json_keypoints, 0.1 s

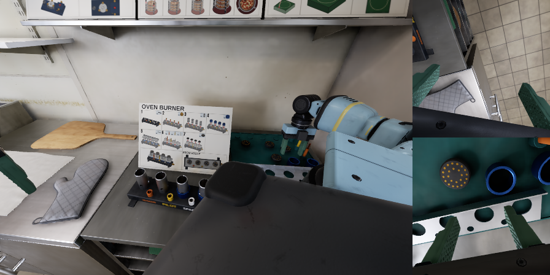R 97 -685 103, -8 16 -98, -87 -49 0, 62. L 431 31 340, 0 0 -100, 0 100 0, 110. Base. Head -55 36. Camera 120 -72 536, 46 -66 -59, -82 -57 0
{"right": {"points": [107.0, -703.7, 221.4, 133.0, -664.9, 103.5, 61.2, -704.8, 103.1]}, "left": {"points": [430.7, 31.2, 460.5, 430.9, 96.0, 340.4, 431.0, -34.0, 340.5]}, "base": [0.0, 0.0, 0.000], "head": [-0.960, 0.629]}

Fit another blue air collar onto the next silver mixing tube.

{"right": {"points": [88.4, -729.3, 198.5, 113.8, -691.2, 80.3, 42.5, -732.0, 80.3]}, "left": {"points": [430.9, 31.2, 460.3, 431.1, 96.2, 340.3, 431.2, -33.8, 340.4]}, "base": [-0.1, 0.1, 0.000], "head": [-0.958, 0.629]}
